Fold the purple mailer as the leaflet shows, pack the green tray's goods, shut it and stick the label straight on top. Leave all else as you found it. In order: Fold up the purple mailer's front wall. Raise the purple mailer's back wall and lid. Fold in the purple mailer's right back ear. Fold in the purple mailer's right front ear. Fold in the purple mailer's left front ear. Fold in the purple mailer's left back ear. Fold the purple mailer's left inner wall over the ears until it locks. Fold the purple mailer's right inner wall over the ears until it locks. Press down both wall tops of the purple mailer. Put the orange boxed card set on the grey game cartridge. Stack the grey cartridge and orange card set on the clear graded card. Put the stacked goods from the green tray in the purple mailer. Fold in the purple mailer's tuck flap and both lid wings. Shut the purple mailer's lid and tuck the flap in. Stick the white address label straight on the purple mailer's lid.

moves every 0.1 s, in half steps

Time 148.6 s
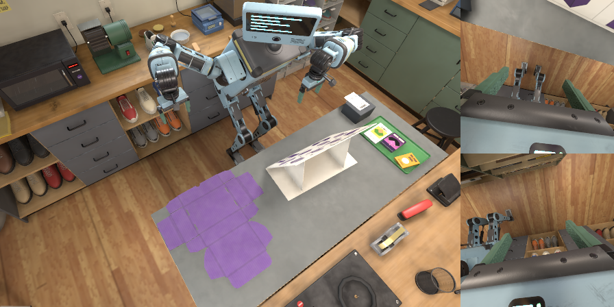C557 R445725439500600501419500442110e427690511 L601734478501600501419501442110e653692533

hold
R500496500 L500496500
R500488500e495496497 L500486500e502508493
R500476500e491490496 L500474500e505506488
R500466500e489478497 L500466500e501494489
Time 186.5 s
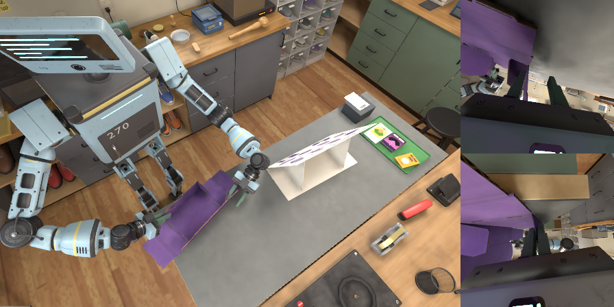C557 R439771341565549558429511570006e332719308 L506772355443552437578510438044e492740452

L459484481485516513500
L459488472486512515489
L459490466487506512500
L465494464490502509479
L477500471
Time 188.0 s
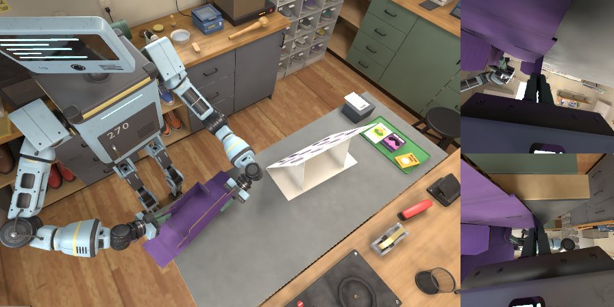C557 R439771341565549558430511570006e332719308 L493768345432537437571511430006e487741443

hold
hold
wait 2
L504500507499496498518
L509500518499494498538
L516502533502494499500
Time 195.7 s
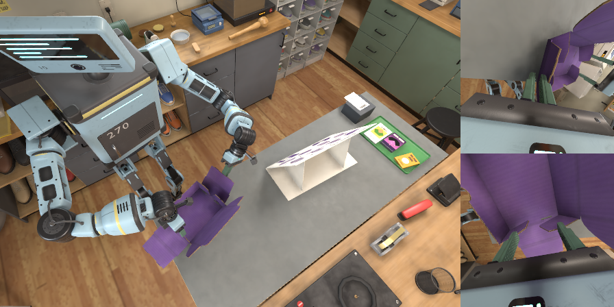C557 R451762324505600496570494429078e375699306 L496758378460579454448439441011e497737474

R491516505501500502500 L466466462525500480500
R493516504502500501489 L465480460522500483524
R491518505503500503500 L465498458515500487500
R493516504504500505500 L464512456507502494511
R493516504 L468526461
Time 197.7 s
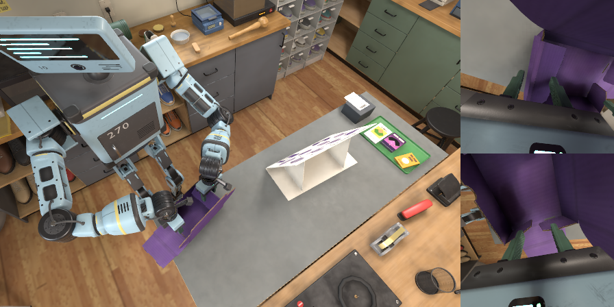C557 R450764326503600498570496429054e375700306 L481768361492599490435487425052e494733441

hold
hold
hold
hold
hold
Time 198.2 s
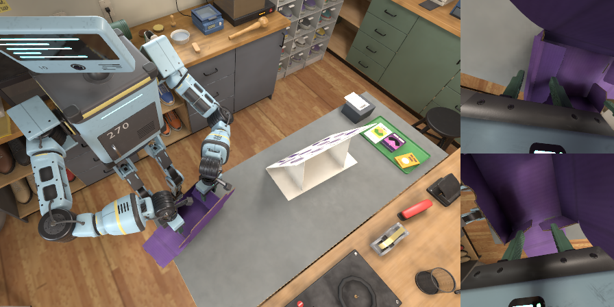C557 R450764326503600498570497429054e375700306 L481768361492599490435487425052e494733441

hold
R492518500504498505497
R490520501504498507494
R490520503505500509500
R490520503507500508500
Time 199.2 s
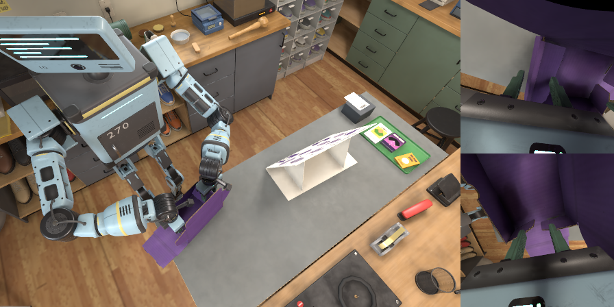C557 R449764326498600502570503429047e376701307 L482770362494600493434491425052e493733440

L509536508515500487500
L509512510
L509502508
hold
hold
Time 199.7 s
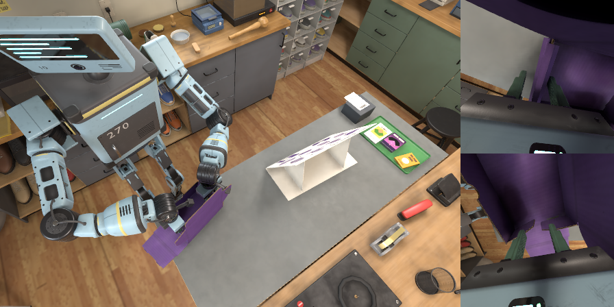C557 R449764326498600502570503429047e376701307 L483775364500600500434499425044e493733439

L502500499500500500460
L502500499500500500460
L502500499500500500470
R494520500
hold
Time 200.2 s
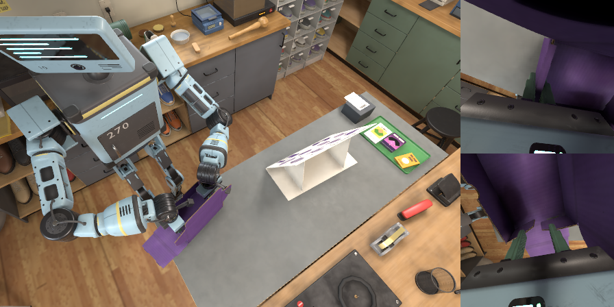C557 R449764326498600502570503429047e376701307 L483775364500600500434500425009e493733439

L499500498500500500500
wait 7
L499500496
hold
hold
L499512496
L499524496
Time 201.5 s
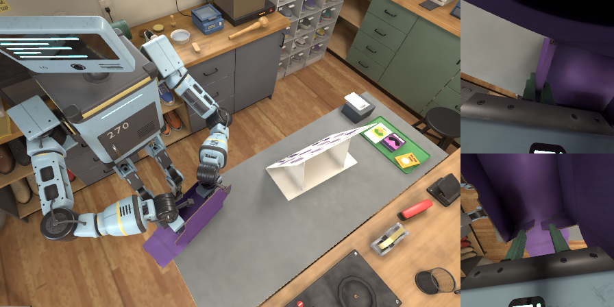C557 R449764326498600502570503429047e376701307 L483775364500600500434500425008e492733439

L501536498
R493516498501502504496 L501548498
R486496489505516503500 L501550498
R479476477511534501488 L499546498
R471472458519558501500e450490477 L499528498
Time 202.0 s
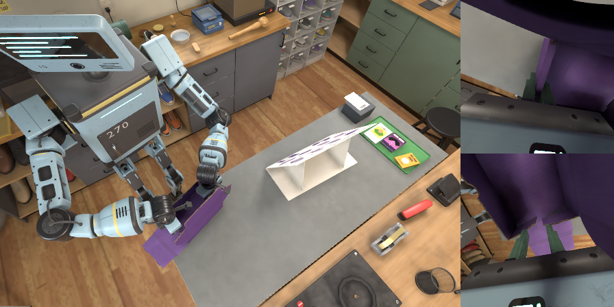C557 R446763326497600505564505423036e373701306 L483775364501600500434500425009e492733439

R465480445525578499489e435494475 L499512498
R460488443527588499500e423502479 L499510498
R457492444529588500491e419506486 L499508498
R457502444533582499500e417510493
R455514444536574496496 L500508500499500502500
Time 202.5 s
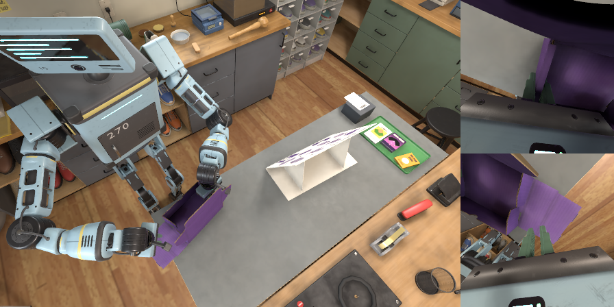C557 R435759310512595529488530405012e352701301 L483775363501600500434500425009e492733439

R453528445541562492500 L500508500494500508500
R453538445546552487494 L501508502487500514500
R455544446546546485500 L501508502484500515500
R461546453540540486500 L501508502484500515500
R478548475525526493500 L501508502491500511500
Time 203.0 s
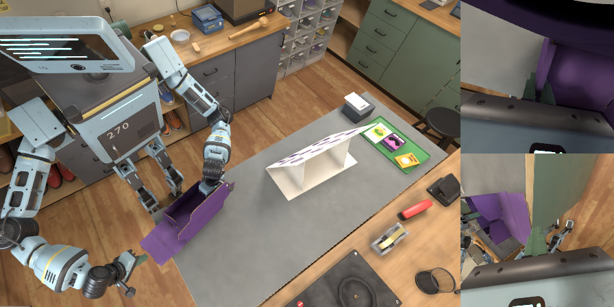C557 R422768296542576550454565440000e334710304 L483775364490599488435485426009e493736446

R501548502510510497500
R525532530 L501508502501500502500
R539514547e516506499
R544500552e518500497
R540492545 L501508502502500499500
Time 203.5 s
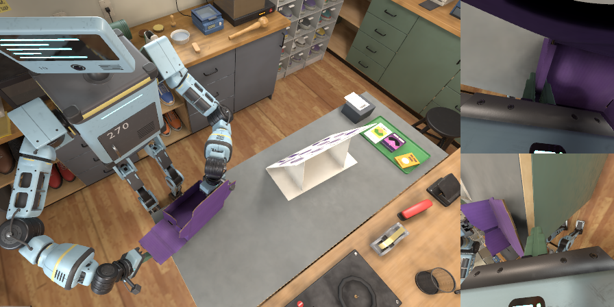C557 R429774303545573551452568445000e337713305 L483775364489598486435482426009e494736447

R525480528 L498510501509500495500
R510464514 L498510501514500490500
R507452508497500503500 L498510499519500486500
R510444514492500507510 L498510499521500486500
R521444521485500513509 L498510501514500490500
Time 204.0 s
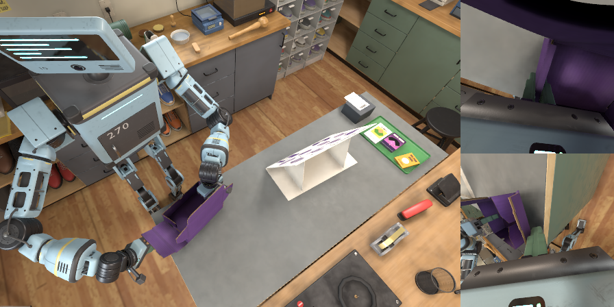C557 R433763308543576549450565443003e337709303 L483775363498600497434497425009e492734440

R527450528480500516524
R531462537476500519500
R535474540476500519531e554468493
R537492541484500515500
R537508541490500509513
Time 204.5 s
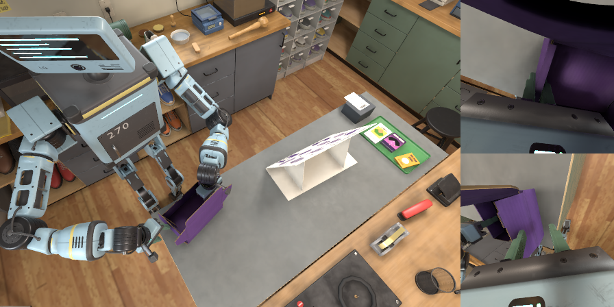C557 R441754317531589534442546433047e349701301 L483775363500600499434499425009e492734439

R532526539
R531536535498500501500
R525544528493500506500
R521546521483500513500
R512546513472500525500
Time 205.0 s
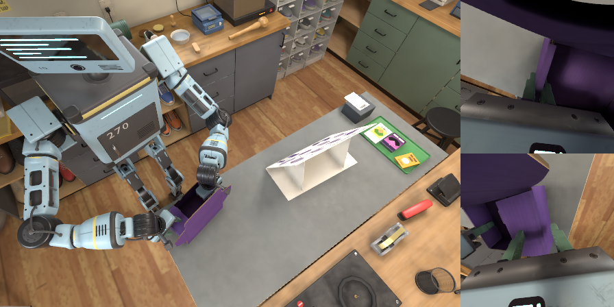C557 R449764326523594526438535429054e361705303 L483775363501600500434500425009e492733439

R506540505463502531497e576484518
R502524499473500522500
hold
hold
hold
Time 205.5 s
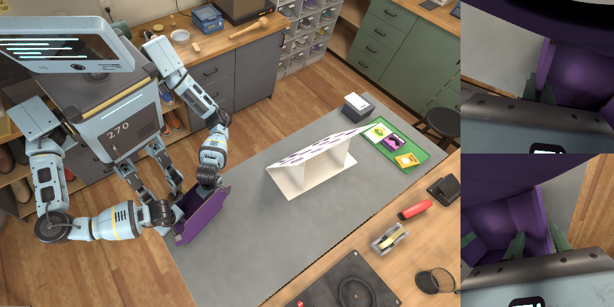C557 R450769327509599510435513425051e371702305 L483775363501600500434500425009e492733439

hold
hold
hold
hold
R496530495488502510500
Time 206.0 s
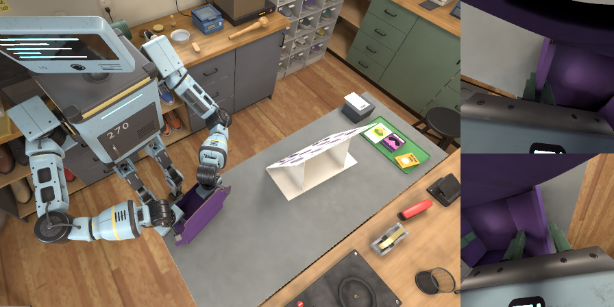C557 R449769327508599509435512425051e371702305 L483775363501600500434500425009e492733439

R493548492480502516493
R491538490485500513500
R490514486
R493504490
hold
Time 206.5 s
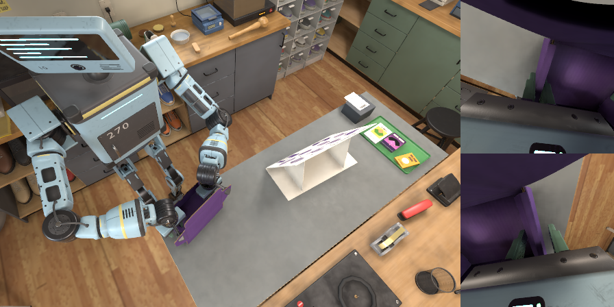C557 R448776325500600500434500425044e375704307 L483775363500600499434500425009e492733439

hold
R499500498500500500460
R499500498500500500460
R499500498500500500460
R496502495499500502472
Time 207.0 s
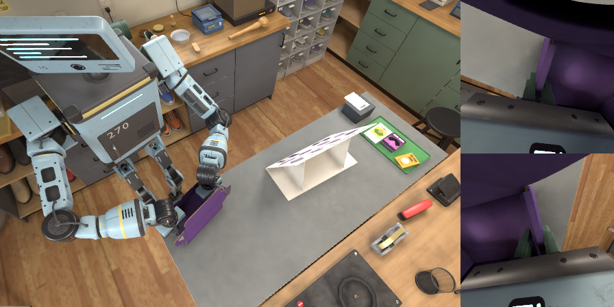C557 R448775325501600501434502425019e375704307 L483775363500600499434499425009e492734439

hold
hold
hold
hold
R503514503 L501512502501500502500
R503526503 L501514502
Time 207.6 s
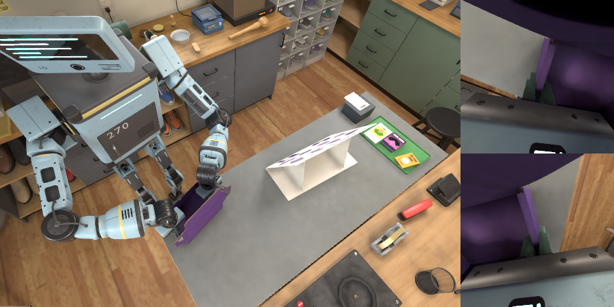C557 R447775324500600500434500425009e375704307 L483775363501600500434500425009e492733439

R502538501 L501518502
R502546501
R502550501 L501520502
R502544501 L501518502
R503528503 L501512502
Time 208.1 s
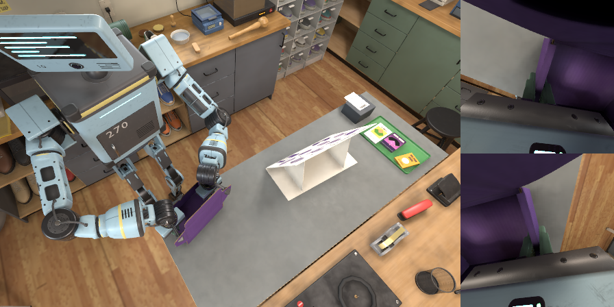C557 R447776324501600500434500425009e375704308 L483775363501600500434500425009e492733438

R503514503501500502515 L501506502501500502515
R503510503 L501504502
hold
hold
R498492501 L499492502
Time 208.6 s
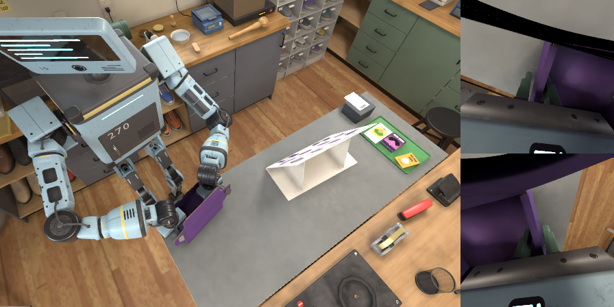C557 R448777325500600500434500425024e375705307 L483775363500600500434500425024e492734439

R498466501e498476494 L498468501e516478497
R500434500e497460488 L499438498e533454491
R501418502e495458489 L500422500e538438489
R497424503e496464493 L498428501e535438490
R498454501 L498456501e521460494
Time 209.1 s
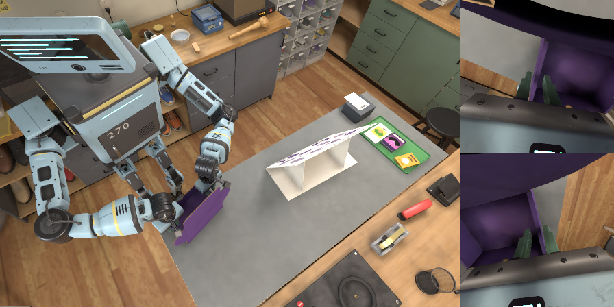C557 R448760325500600500434500425024e374696305 L483759363500600500434500425024e500722437

R500488500 L498488501
hold
hold
hold
hold
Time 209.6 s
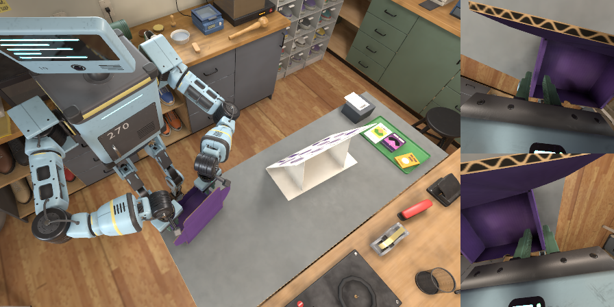C557 R448758325500600500434500425024e374695305 L483758363500600500434500425024e501720437

hold
hold
hold
R500504500 L501504502
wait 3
R506510498495500504476 L498510494507500496476e500488485
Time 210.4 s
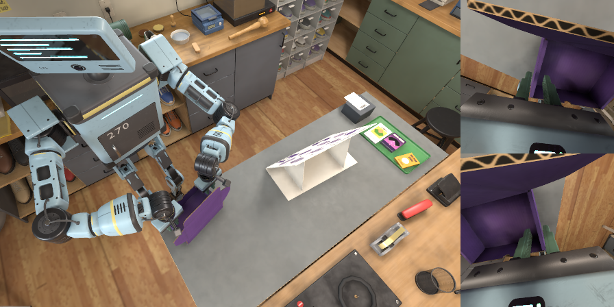C557 R448759325500600500434500425024e374695305 L483758364500600500434500425024e501720437

R512520497490502509500 L499520490512500490500e499476475
R510526499492502509500 L502528491e501478483
R504528499497500503500 L501530498e506484498
R500532500 L501532502e503498503
R500534500 L501536502
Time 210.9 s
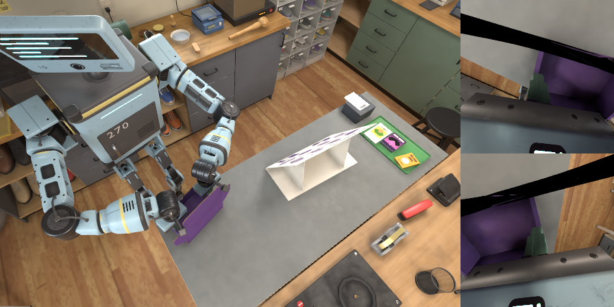C557 R450763324496600495434493425000e379697308 L483762362505600504434506425000e501715433

R498536499 L501538502
hold
hold
R498510499506500498500 L501508504499500504500
R495484497508498493510 L502480508496500507510
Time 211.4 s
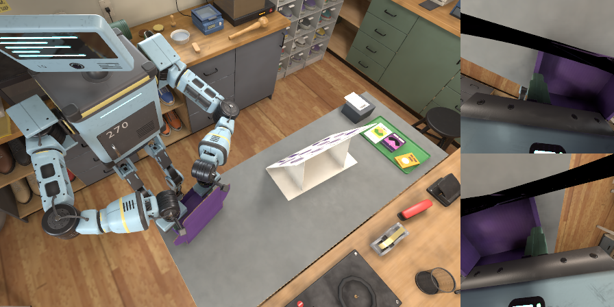C557 R450763324496600495434493425000e379697307 L483763362505600504434506425000e501715434

R488462495509484489508 L505452524493502506509
R479442493506468484522 L508432543493504504518e533464549
R462448492505442480500 L519444572495506504500e539462570
R451464489503418476531 L537462593499508502517e540466595
R448474486503408476500 L556480607502510499500e537472612
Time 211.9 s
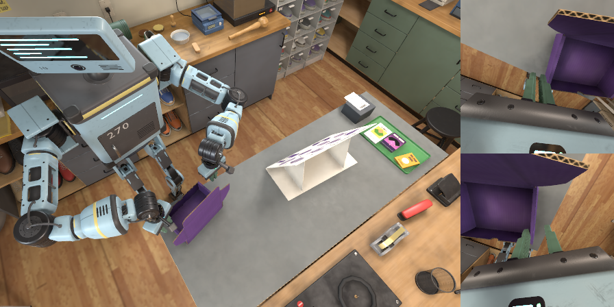C557 R443753323510599502462506408030e362693301 L487751374500600499432499427008e511709450

R449476488503406474518 L570488611502512499525e527474621
R450486492503408476500 L572498610502512501500
R452488493502412477517 L569496607500512500521
R454492493502414477500 L568498605500512500500
R454492491502414477500e443498504 L567496603502512499507
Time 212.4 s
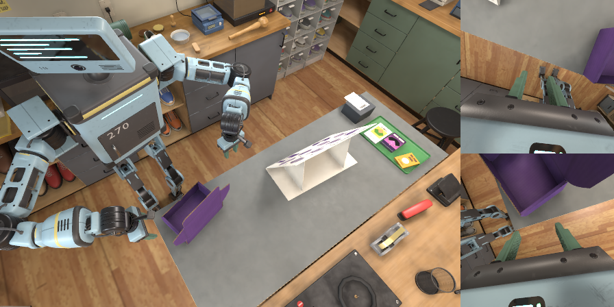C557 R430747320526594520546506412070e338693299 L506748403500600499424500435040e515702482

R467494493501436483500 L567496608502512499500
R486498496500470492500 L566496612500512500507
L564498619501512502500
R501502502501500502500 L560498620502512501505
L552498622502512499500
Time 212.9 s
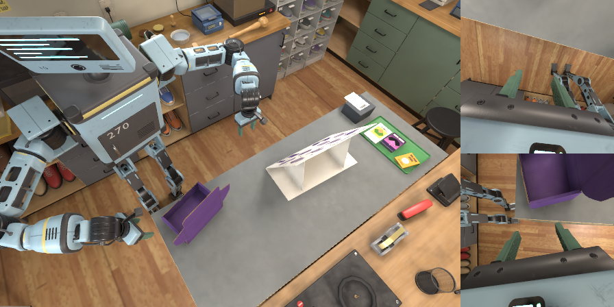C557 R424746319527591530575499434070e333693300 L524746433499600499417499444059e507691511

L546500624501512498505
L541500626502512499500
L535500629500512500506
L530502631500512500500e440448557
R500502500 L526502632502512499505e438456551
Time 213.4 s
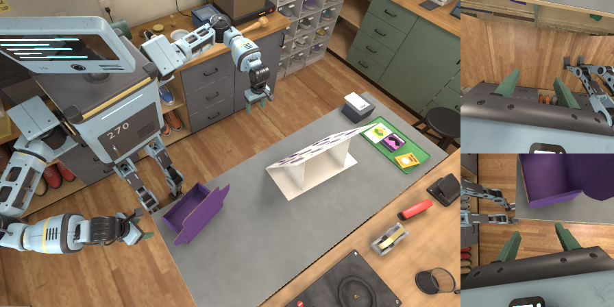C557 R424746319527591531575500434070e333693300 L536746468500600500411500454070e491676532

L522502633502512499500
L520502634500512500505
L518504634500512500500
L518504634502512499505
L518504634502512499500
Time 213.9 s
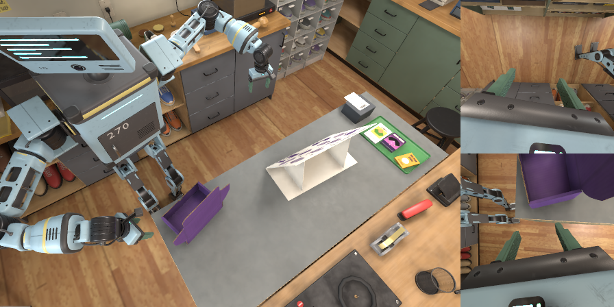C557 R424746319527591531575500434070e333693300 L543747508500600500406499465085e477667541

L520502634502512499505e477500513
L520502634502510499500
L520504632500510500500
L515504608500508500500
L510502570502506499500
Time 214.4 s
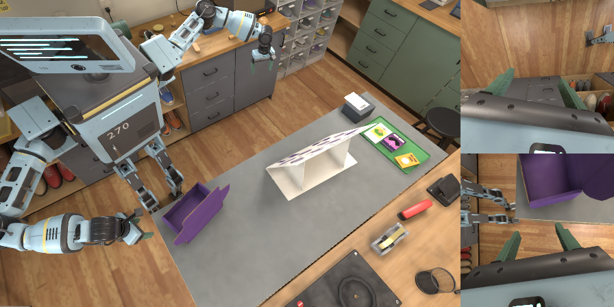C557 R424746319527591531575500434070e333693300 L548747540499600499404499473090e475668543

L506500534
L501500510
hold
L500500500
hold
hold
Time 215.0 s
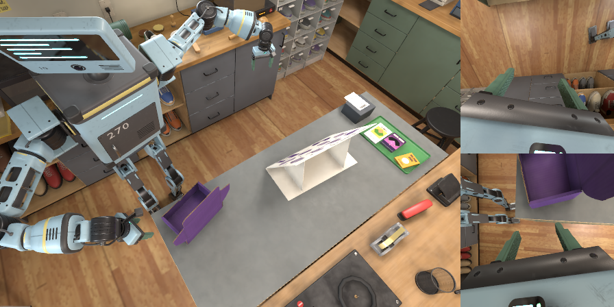C557 R424746319526591531575500434070e333693300 L549747547500600500403500474090e475669542

hold
hold
R500498500 L502498499
hold
L500500500
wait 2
B500502498
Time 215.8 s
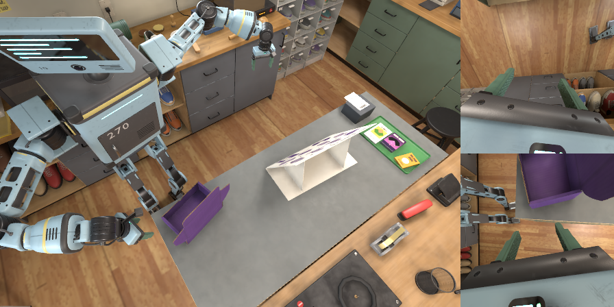C557 R424746319526591531575500434070e333693300 L549747547500600500403500475090e475669542

B499505496
B498508494
R501500502 B498511491
B498514488
B497517485
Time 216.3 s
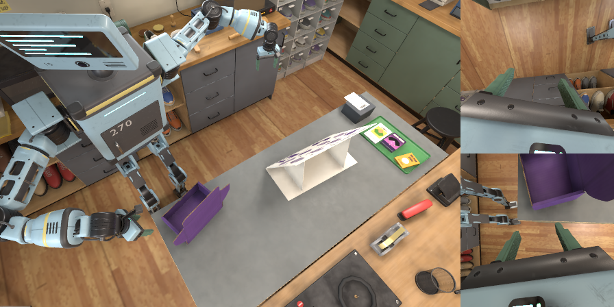C557 R424746322528591530573500432070e333693305 L556747546500600500402500478090e481669544

B496520483
B496522481
B496525479
B495527477
B495529475
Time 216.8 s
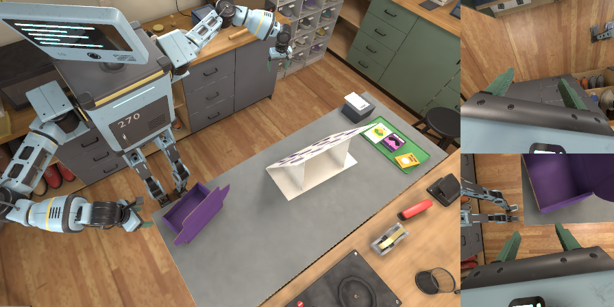C557 R423746330530591528568500427070e331693320 L571747544500600501401500485090e497669547

B495531474
B495534472
B494535471
B494536469
B494537468
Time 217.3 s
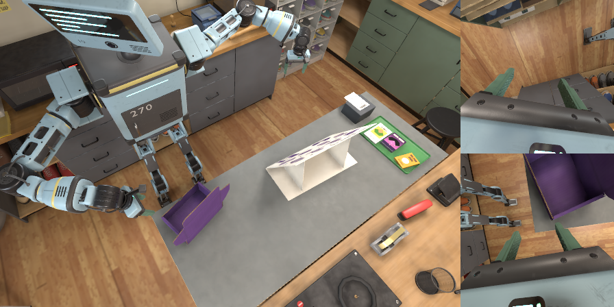C557 R423746343533591524559500419070e331693342 L596747537500600500400500497090e521669549

B494538468
B494539468
B494540467
B493539467
B493539467
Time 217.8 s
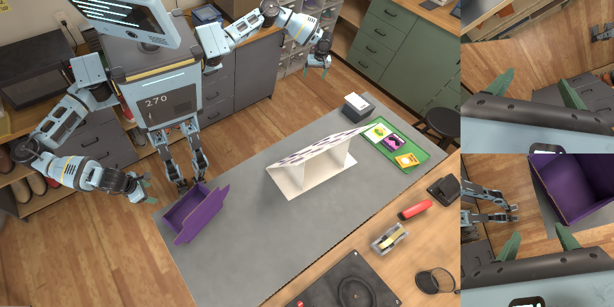C557 R426746356535591520548500412070e333693366 L621747527500600501400500509090e548669548

B494539467
B494538468
B494537468
B494536469
B494535471
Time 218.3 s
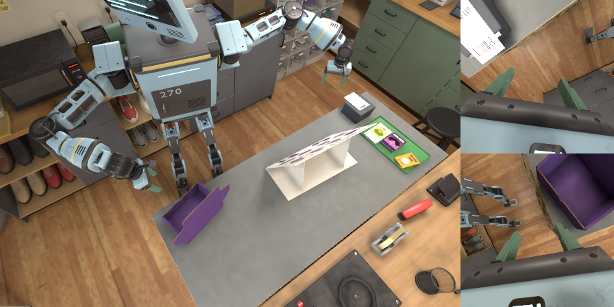C557 R429746368538591515537500407070e339693390 L644747514500600501402500521090e574669544

B495533473
B495531474
B495530475
B495528476
B496525479
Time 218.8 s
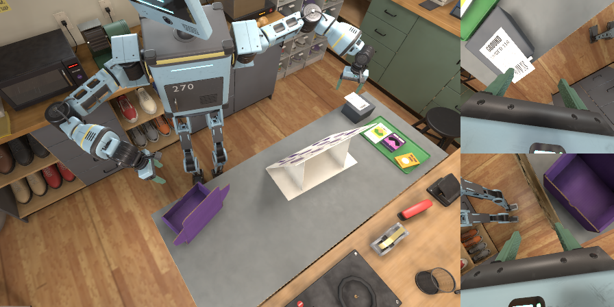C557 R433746378539591512528500404070e346693409 L661747502500600501405500531090e595669538

B496522481
B496519483
B497517486
B498514489
B498511491
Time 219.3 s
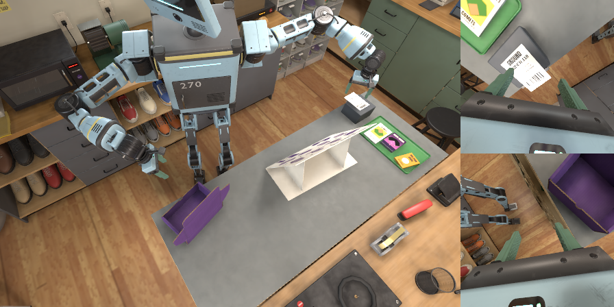C557 R436746382539591510523500403070e351693419 L670747496500600500406500535090e607669534

B498508493
B499504496
B500502498
B499502497
B496505494
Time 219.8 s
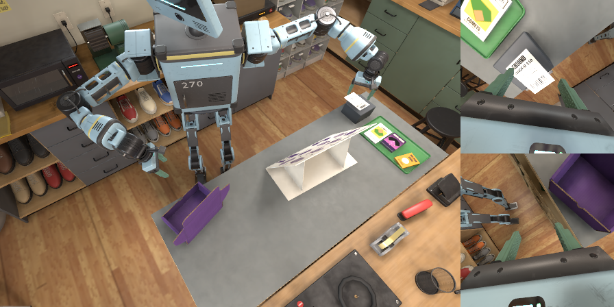C557 R436746384540591509521500402070e352693422 L672747492500600501407500537090e610669533

B493510490
B490514486
B487517482
B484520478
B483524475
